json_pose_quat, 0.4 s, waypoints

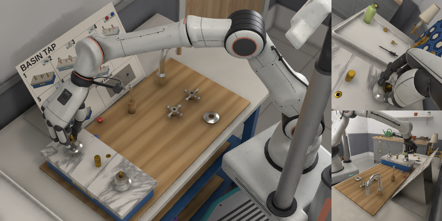R 417 580 130, -1 -1 -100, -17 99 0, 0, tips 4 49 177, 38 77 178, 9 63 98, -14 59 88, -31 57 80. Camera -523 920 1352, 54 -39 -75, -58 -82 1
{"arm": {"position": [0.417, 0.580, 0.130], "rotation": [0.005, 0.084, -0.996, 0.003], "gripper": 0.000, "thumb": [0.004, 0.049, 0.177], "index": [0.038, 0.077, 0.178], "middle": [0.009, 0.063, 0.098], "ring": [-0.014, 0.059, 0.088], "little": [-0.031, 0.057, 0.080]}}

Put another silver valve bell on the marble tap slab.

{"arm": {"position": [0.416, 0.581, 0.130], "rotation": [0.004, 0.080, -0.997, 0.003], "thumb": [0.021, 0.059, 0.174], "index": [0.030, 0.070, 0.173], "middle": [0.009, 0.063, 0.097], "ring": [-0.014, 0.059, 0.089], "little": [-0.030, 0.057, 0.079]}}
